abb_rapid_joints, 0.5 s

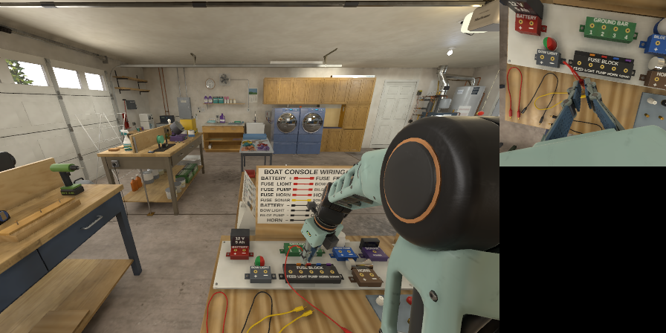R joints 12 10 -1 116 14 43 -46, 486 -57 180, 24 11 -97, 41 -91 0, 10. Torso joints 326. Base. Camera 13 136 684, 94 1 -34, 1 -100 0
MoveAbsJ [11.5,10.0,-1.2,116.1,13.8,42.6,-46.2], vmax, fine, tool0;
g_MoveTo 10.4;
Set_torso [326.4];
Set_base [0.0,0.0,0.0];

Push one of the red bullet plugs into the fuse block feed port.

MoveAbsJ [9.3,7.6,1.7,127.5,25.8,17.9,-39.2], vmax, fine, tool0;
g_MoveTo 0.0;
